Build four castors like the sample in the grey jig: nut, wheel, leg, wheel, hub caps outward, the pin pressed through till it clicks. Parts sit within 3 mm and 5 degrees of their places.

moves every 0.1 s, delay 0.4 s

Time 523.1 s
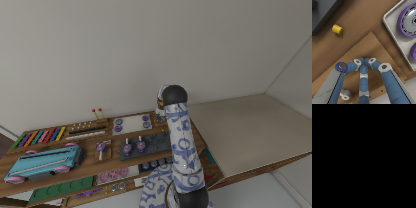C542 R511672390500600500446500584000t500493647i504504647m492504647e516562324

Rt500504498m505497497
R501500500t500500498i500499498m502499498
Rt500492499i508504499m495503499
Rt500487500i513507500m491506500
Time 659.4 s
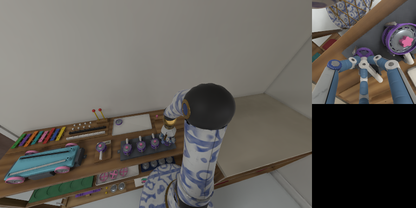C542 R520663341503600501442501582019t500483647i514508646m483509646e525539288

R501501499t500503499i496498499m504498499
R501502499t500499500i499500500m501500500
R501502499500501499500i501500500m499500500
Rt500498500i501500499m498500500
R500499500t500498500i501501499m497500500
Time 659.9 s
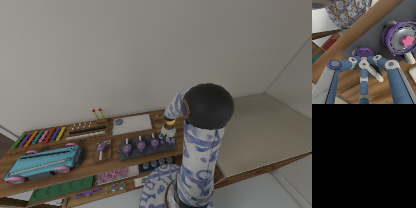C542 R520663341503600501444501583019t500483647i515508646m483510646e525539288

R501497500t500497500i501501499m496501500
R501493500500500502500t500497500i502502499m494502500
R500488500499500503500i502501500
R500481500499500503500m496501500
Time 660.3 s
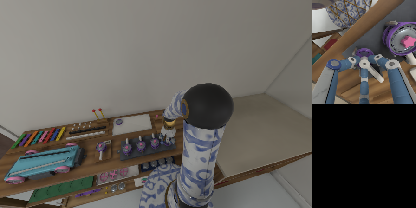C542 R520664341504600501445501583022t500482647i517510647m484511646e525539288

R500478500t500499500i502501501m500500501
R500485500500500501500t500499500i501501500m502499501
Rt500499500
hold
